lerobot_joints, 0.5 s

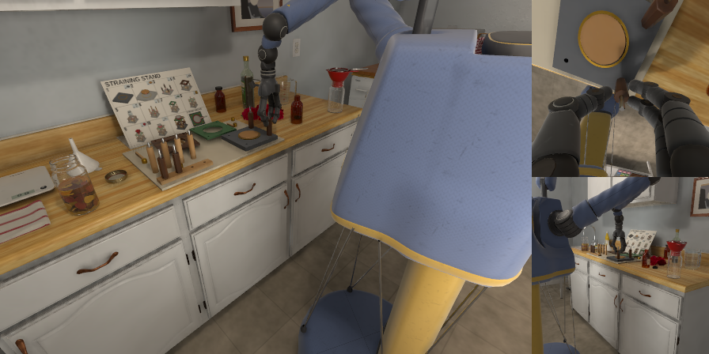R joints 133 38 -125 130 -65 21 -97, 588 -191 1015, 1 0 -100, 6 -100 0, 25, tips 0 -25 176, 15 23 178, -15 23 178. Torso joints 622. Base. Camera -36 776 1426, 48 -71 -52, -84 -54 -2
{"j1.pos": 133.4, "j2.pos": 38.2, "j3.pos": -125.3, "j4.pos": 130.0, "j5.pos": -64.7, "j6.pos": 20.9, "j7.pos": -97.3, "grip.pos": 17, "thumb_x.pos": 0.0, "thumb_y.pos": -24.7, "thumb_z.pos": 176.5, "index_x.pos": 15.2, "index_y.pos": 23.1, "index_z.pos": 178.3, "middle_x.pos": -15.2, "middle_y.pos": 22.9, "middle_z.pos": 178.4, "t1.pos": 621.7, "forward.pos": 0.0, "left.pos": 0.0, "turn_left.pos": 0.0}

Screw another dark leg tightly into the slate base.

{"j1.pos": 133.9, "j2.pos": 38.2, "j3.pos": -126.2, "j4.pos": 130.4, "j5.pos": -63.7, "j6.pos": 20.6, "j7.pos": -126.8, "grip.pos": 16, "thumb_x.pos": 0.0, "thumb_y.pos": -23.9, "thumb_z.pos": 176.8, "index_x.pos": 15.2, "index_y.pos": 22.0, "index_z.pos": 178.4, "middle_x.pos": -15.2, "middle_y.pos": 21.9, "middle_z.pos": 178.5, "t1.pos": 623.4, "forward.pos": 0.0, "left.pos": 0.0, "turn_left.pos": 0.0}
